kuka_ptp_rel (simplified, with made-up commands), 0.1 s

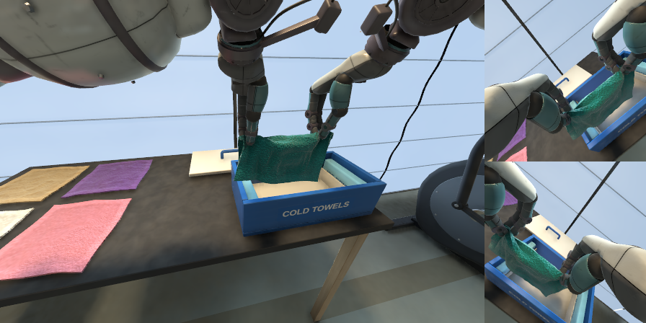R joints 16 113 48 124 97 -70 45, 618 -291 282, 0 0 -100, 99 14 0, 0, tips 23 52 151, 31 71 154, 7 68 152. L joints 146 23 -75 115 78 -98 81, 619 -106 282, 0 0 -100, -99 17 0, 1, tips 22 -50 151, 31 -72 154, 6 -71 153. Torso joints 254. Base. Head -11 29. Camera 275 -19 408, 86 -17 -48, -20 -98 0

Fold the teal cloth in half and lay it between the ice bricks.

R: PTP_REL {A1 -0.09, A2 0.12, A3 -0.01, A4 -0.07, A5 0.00, A6 0.08, A7 0.02}
L: PTP_REL {A1 -0.06, A2 0.06, A3 -0.02, A4 -0.04, A5 -0.03, A6 0.06, A7 -0.08}
L: GRIP(0.5)
SET_base({forward -0.2, left -14.3, turn_left -0.01})
